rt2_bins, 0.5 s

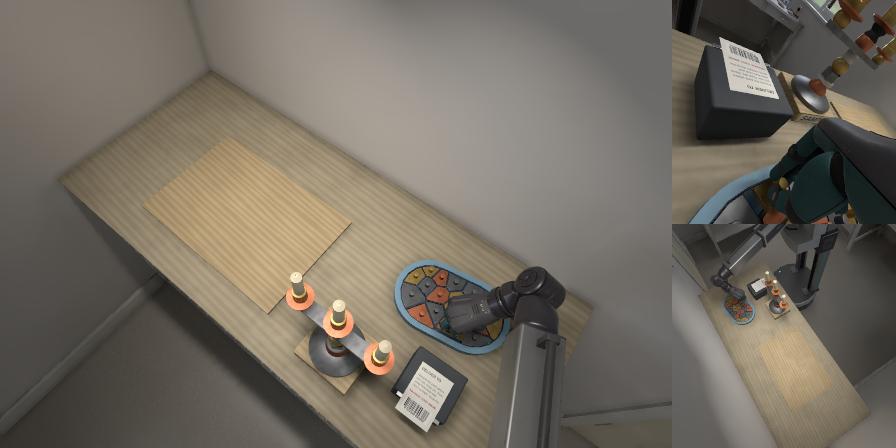R 636 361 57, 0 0 -100, -80 59 0, 5, tips 15 36 122, 24 54 121, 6 59 124, -8 30 72, -17 31 64. Base. Camera 272 391 971, 34 35 -87, 72 -69 1

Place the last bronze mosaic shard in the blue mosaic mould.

0 128 128 118 128 128 129 255 128 128 128 128 128 128 128 128 128 128 128 128 128 128 128 128 128 128
